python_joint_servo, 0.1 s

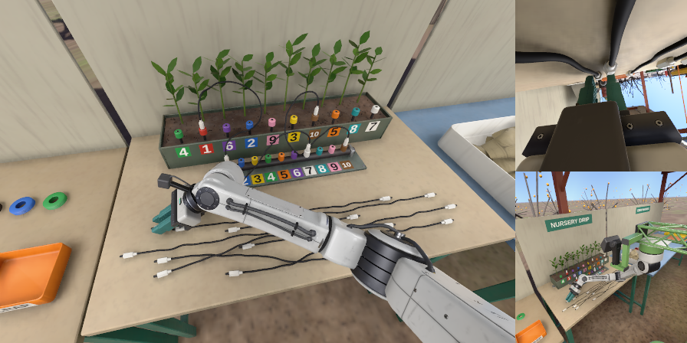R joints 21 43 -76 91 75 -55 140, 817 372 22, -3 82 -57, -100 -3 0, 19. Torso joints 458. Base. Head -12 50. Camera 518 179 535, 63 -13 -77, -21 -98 0
arm.servo_j([0.368, 0.753, -1.334, 1.593, 1.306, -0.952, 2.448])
arm.gripper.move(0.019)
torso.move(0.458)
base.move(0.000, 0.000, 0.000)
head.move(-0.209, 0.872)

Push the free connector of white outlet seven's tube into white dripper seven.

arm.servo_j([0.364, 0.748, -1.334, 1.586, 1.303, -0.946, 2.442])
base.move(0.000, 0.000, 0.001)
